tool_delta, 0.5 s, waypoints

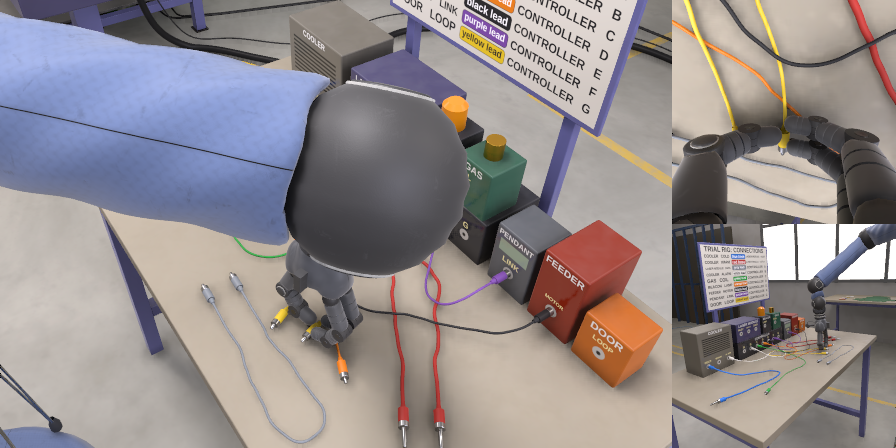R -31 861 636, -5 100 -7, 78 0 -63, 4, tips 0 -14 159, 15 10 161, -15 14 161. Base. Camera 874, 0 70 71, 100 0 0

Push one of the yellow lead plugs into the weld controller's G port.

R512505444504500547496t500513492i500491494m500487494 B500500500
